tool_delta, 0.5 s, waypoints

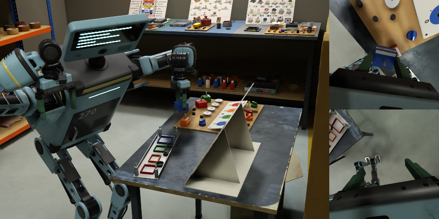R -383 498 1268, 0 100 0, -68 0 -74, 110. L 51 673 1751, 1 100 0, 37 0 -93, 55. Base. Camera 776, -1 37 93, 100 4 0

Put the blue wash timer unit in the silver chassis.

R500500500 L448528477500499420490 B500500500
